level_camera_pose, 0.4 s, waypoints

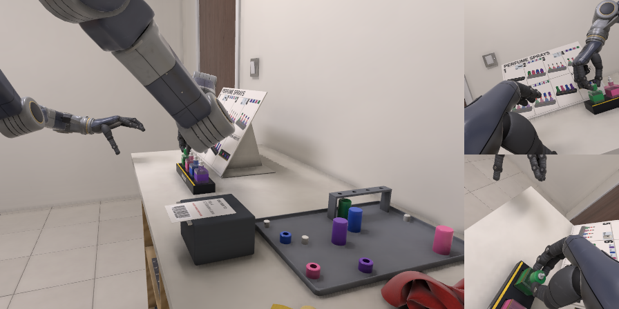R -144 229 1006, 0 100 0, -42 0 91, 13, tips 14 33 124, 24 61 125, 6 61 125, -10 41 58, -21 41 52. L -363 220 1110, 73 66 -15, -67 66 -33, 96, tips 15 12 123, 21 -106 124, 4 -106 125, -13 -107 122, -28 -104 102. Base. Camera 1149, 0 24 97, 100 -1 0
R464557501500600500458500591013t500500500i500500500m500500500r500500500l500500500 L409555527573566485433566467096t500500500i500500500m500500500r500500500l500500500 B500500500

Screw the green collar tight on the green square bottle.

R464558502500600500536500593000t503520493i498491497m499490496r499501499 L409555528573566485433566467096
